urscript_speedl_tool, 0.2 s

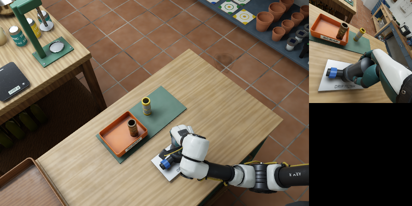R 38 1022 453, -1 100 0, -31 0 95, 46, tips 17 17 124, 22 78 125, 4 79 125, -12 70 121, -28 73 109. Base. Camera 2012, -4 84 53, 100 5 0

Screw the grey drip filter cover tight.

speedl(in_tool([0.002, 0.002, 0.001, -0.01, 0.01, 0.32]), a=5)
rq_move(168)
set_thumb([0.000, -0.130, 0.035])
set_index([0.006, 0.081, 0.016])
set_middle([-0.001, 0.057, 0.016])
set_ring([0.000, 0.000, 0.000])
set_little([0.000, 0.000, 0.000])
set_base([0.000, 0.000, 0.00])
